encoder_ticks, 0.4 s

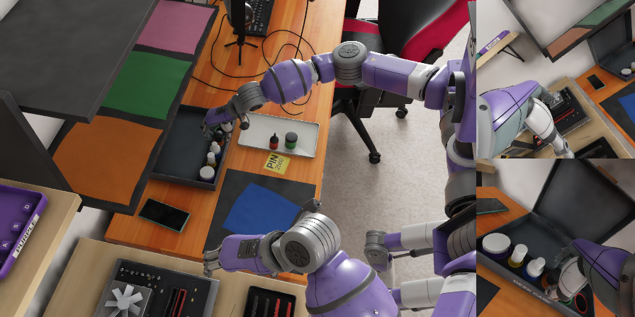R joints 106 32 -91 62 -122 46 -137, 707 -203 59, 0 0 -100, 100 0 0, 38, tips 15 20 125, 24 73 125, 6 73 125, -10 41 64. L joints 134 73 -75 111 81 -86 37, 509 315 362, 0 0 -100, -100 0 0, 96, tips 15 12 123, 21 -106 124, 4 -106 125, -13 -107 122. Torso joints 367. Base. Camera 447 596 1128, 14 -56 -82, -97 -22 -1
3259,2417,1012,2757,660,2577,492,38,15,20,125,24,73,125,6,73,125,-10,41,64,3577,2873,1197,3305,2969,1074,2474,96,15,12,123,21,-106,124,4,-106,125,-13,-107,122,367,0,0,2048

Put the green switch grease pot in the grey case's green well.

3264,2420,1013,2763,662,2583,492,38,15,19,125,24,72,125,6,74,125,-10,41,65,3577,2873,1197,3306,2969,1074,2474,96,15,12,123,21,-106,124,4,-106,125,-13,-107,122,367,0,0,2048
